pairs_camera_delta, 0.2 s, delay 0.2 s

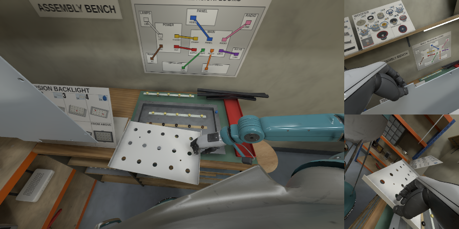R 121 158 554, -10 61 79, -99 -16 1, 14, tips 15 32 125, 21 61 125, 4 61 125. L -449 -108 149, 40 45 80, 0 87 -50, 0, tips 15 -42 124, 21 -52 125, 4 -53 124. Base. Head -20 52. Camera 619, 0 -62 -79

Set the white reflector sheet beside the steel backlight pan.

R: position x=+0 y=-10 z=-20 grip=+1 thumb thumb_x=+0 thumb_y=+0 thumb_z=+0 index index_x=+0 index_y=+0 index_z=+0 middle middle_x=-1 middle_y=+0 middle_z=+0 | L: position x=+0 y=+0 z=-1 thumb thumb_x=+3 thumb_y=-27 thumb_z=-13 index index_x=-1 index_y=+21 index_z=-11 middle middle_x=+0 middle_y=+8 middle_z=-4 | base forward=+0 left=+0 turn_left=+0.0 | head pan=+0.1 tilt=+0.0
